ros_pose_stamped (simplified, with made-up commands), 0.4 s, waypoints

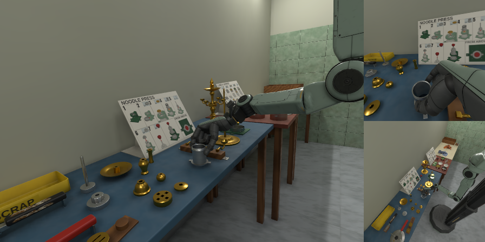R 477 93 62, 0 67 -75, 100 0 0, 31, tips 20 21 149, 19 89 150, 8 53 79, -14 49 71. Base. Camera 10 646 357, 69 -69 -23, -72 -69 -8
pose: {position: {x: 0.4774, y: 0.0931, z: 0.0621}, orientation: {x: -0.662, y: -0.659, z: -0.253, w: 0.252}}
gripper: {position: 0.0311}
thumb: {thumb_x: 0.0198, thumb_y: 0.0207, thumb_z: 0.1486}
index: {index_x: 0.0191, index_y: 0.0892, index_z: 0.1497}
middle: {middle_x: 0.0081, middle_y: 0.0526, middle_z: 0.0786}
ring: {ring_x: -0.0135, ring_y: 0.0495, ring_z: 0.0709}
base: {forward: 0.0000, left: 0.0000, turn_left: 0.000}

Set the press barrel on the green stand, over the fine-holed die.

pose: {position: {x: 0.5405, y: 0.0754, z: 0.1134}, orientation: {x: -0.703, y: -0.621, z: -0.255, w: 0.235}}
gripper: {position: 0.0162}
thumb: {thumb_x: 0.0217, thumb_y: 0.0472, thumb_z: 0.1434}
index: {index_x: 0.0229, index_y: 0.0636, index_z: 0.1439}
middle: {middle_x: 0.0082, middle_y: 0.0536, middle_z: 0.0760}
ring: {ring_x: -0.0135, ring_y: 0.0503, ring_z: 0.0687}
